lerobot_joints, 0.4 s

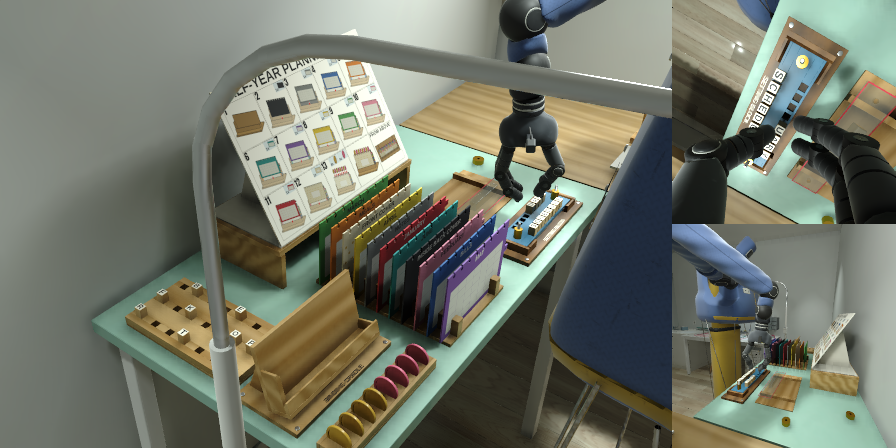R joints 102 65 -128 127 -73 -10 119, 494 -442 91, -10 -10 -99, 86 49 -14, 20, tips 0 -22 176, 15 20 178, -15 20 178. Torso joints 811. Base. Camera -73 765 856, 56 -61 -56, -74 -67 0
{"j1.pos": 102.5, "j2.pos": 64.9, "j3.pos": -128.3, "j4.pos": 126.9, "j5.pos": -73.3, "j6.pos": -9.9, "j7.pos": 119.2, "grip.pos": 13, "thumb_x.pos": 0.0, "thumb_y.pos": -22.0, "thumb_z.pos": 176.3, "index_x.pos": 15.2, "index_y.pos": 20.0, "index_z.pos": 177.5, "middle_x.pos": -15.2, "middle_y.pos": 20.2, "middle_z.pos": 177.9, "t1.pos": 811.4, "forward.pos": 0.0, "left.pos": 0.0, "turn_left.pos": 0.0}

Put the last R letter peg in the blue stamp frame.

{"j1.pos": 107.1, "j2.pos": 55.4, "j3.pos": -125.4, "j4.pos": 132.7, "j5.pos": -75.4, "j6.pos": -8.1, "j7.pos": 102.1, "grip.pos": 13, "thumb_x.pos": 0.0, "thumb_y.pos": -22.1, "thumb_z.pos": 176.3, "index_x.pos": 15.2, "index_y.pos": 20.3, "index_z.pos": 177.5, "middle_x.pos": -15.2, "middle_y.pos": 19.8, "middle_z.pos": 178.0, "t1.pos": 811.2, "forward.pos": 0.0, "left.pos": 0.0, "turn_left.pos": 0.0}
